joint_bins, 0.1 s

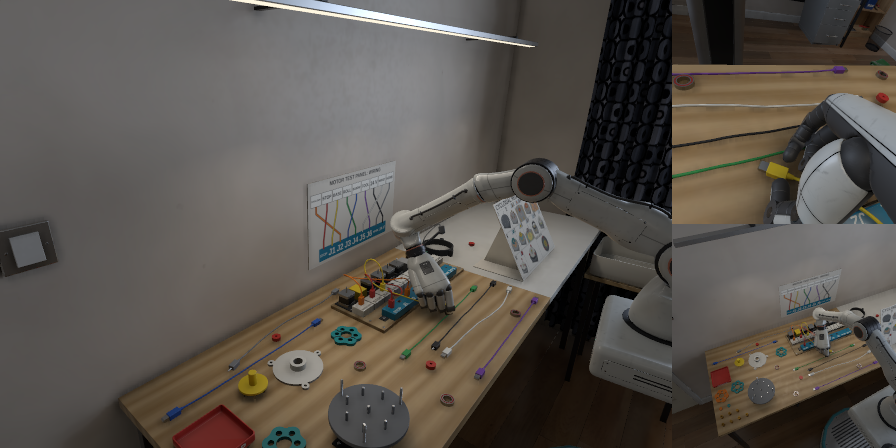R joints 0 63 62 -138 -107 78, 604 -12 6, -13 -31 -94, -76 64 -11, 12, tips 24 43 155, 24 91 157, 9 62 105, -14 58 94, -30 56 85. Torso joints 536. Base. Camera 199 1114 717, 56 -75 -35, -80 -60 1

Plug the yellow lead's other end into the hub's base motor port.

128 128 128 128 128 128 11 128 129 128 128 127 128 128 128 128 128 128 128 128 128 128 128 128 128 128
